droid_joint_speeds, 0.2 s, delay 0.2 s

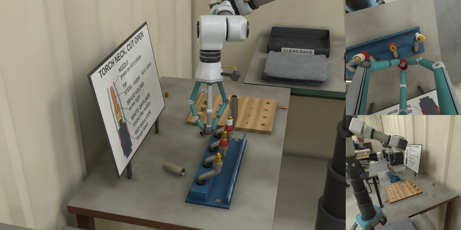R joints 57 41 -74 125 64 -89 64, 470 -64 183, 7 16 -99, 97 24 10, 17, tips 0 -15 199, 12 7 199, -14 7 199. Torso joints 502. Base. Camera 831 1052 869, -20 -86 -48, -97 24 -2

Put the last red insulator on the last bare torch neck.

[-0.02, -0.24, -0.12, -0.13, -0.12, 0.02, 0.12, 0.99, 0.000, 0.000, 0.000, 0.000, 0.000, 0.000, 0.000, 0.000, 0.000, -0.001, 0.000, 0.000, 0.00]
